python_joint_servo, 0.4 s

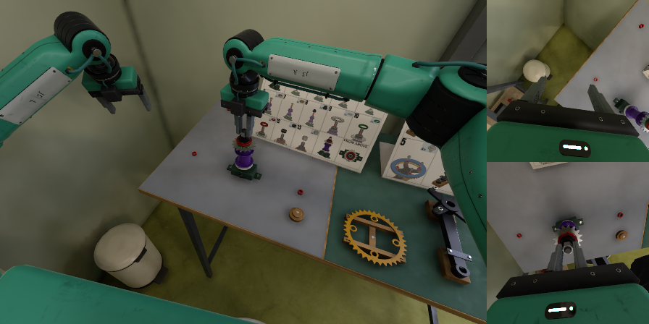R joints 98 1 -92 74 -82 90 88, 599 112 180, -1 0 -100, -26 -97 0, 21. L joints 65 65 -45 109 -110 104 54, 583 436 223, 32 12 -94, 35 -94 0, 86. Torso joints 685. Base. Camera 134 18 561, 67 14 -73, 20 -98 0
right.servo_j([1.709, 0.016, -1.606, 1.286, -1.427, 1.579, 1.532])
right.gripper.move(0.021)
left.servo_j([1.141, 1.140, -0.780, 1.910, -1.925, 1.810, 0.939])
left.gripper.move(0.086)
torso.move(0.685)
base.move(0.000, 0.000, 0.000)

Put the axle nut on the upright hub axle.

right.servo_j([1.727, 0.013, -1.637, 1.283, -1.400, 1.553, 2.296])
right.gripper.move(0.000)
left.servo_j([1.141, 1.139, -0.780, 1.908, -1.926, 1.810, 0.937])
